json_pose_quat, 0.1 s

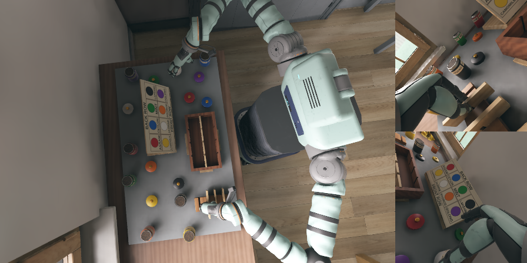R 496 -302 167, 0 0 -100, 94 34 0, 81, tips 13 -10 103, 18 89 104, 3 90 105. L 547 265 59, 0 0 -100, -99 15 0, 2, tips 12 -30 105, 18 -43 106, 3 -45 104. Base. Camera 541 98 1105, -4 -14 -99, -96 27 0
{"right": {"position": [0.496, -0.302, 0.167], "rotation": [0.002, 0.575, 0.818, -0.001], "gripper": 0.081, "thumb": [0.013, -0.010, 0.103], "index": [0.018, 0.089, 0.104], "middle": [0.003, 0.090, 0.105]}, "left": {"position": [0.547, 0.265, 0.059], "rotation": [0.000, -0.652, 0.758, 0.000], "gripper": 0.002, "thumb": [0.012, -0.030, 0.105], "index": [0.018, -0.043, 0.106], "middle": [0.003, -0.045, 0.104]}, "base": [0.000, 0.000, 0.000]}

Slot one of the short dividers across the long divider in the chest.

{"right": {"position": [0.496, -0.302, 0.168]}, "left": {"position": [0.545, 0.256, 0.090], "rotation": [0.000, -0.629, 0.778, 0.001], "gripper": 0.000, "thumb": [0.013, -0.042, 0.101], "index": [0.017, -0.038, 0.104], "middle": [0.004, -0.044, 0.104]}}
